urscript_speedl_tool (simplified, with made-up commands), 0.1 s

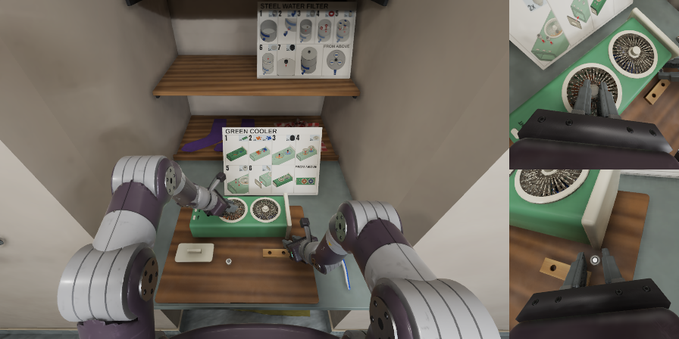R 131 777 426, -29 73 62, 91 0 42, 30. L -85 698 527, 50 77 39, 62 0 -79, 16. Base. Camera 813, 0 69 72, 100 0 0

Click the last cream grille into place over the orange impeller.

right: speedl(in_tool([0.000, 0.000, 0.000, 0.00, 0.00, 0.00]), a=5)
right: rq_move(254)
left: speedl(in_tool([0.000, 0.000, 0.000, 0.00, 0.00, 0.00]), a=5)
left: rq_move(182)
set_base([0.000, 0.000, 0.00])
